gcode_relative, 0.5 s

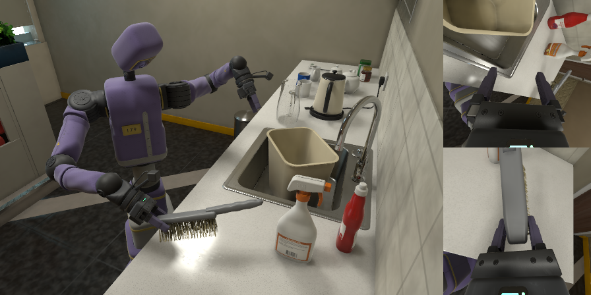R 507 11 126, 52 68 -51, 85 -40 34, 36. L 163 430 249, 62 18 -77, 78 -26 57, 68. Camera 1081 -52 701, -80 30 -52, 35 94 0

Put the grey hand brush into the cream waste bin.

T1 G91 G1 X2.6 Y-8.7 Z-1.8 A-2.6 B-12.4 C12.3 S0.1
T2 G91 G1 X71.7 Y-66.5 Z-7.6 A-17.4 B-8.2 C-7.3 S68.0
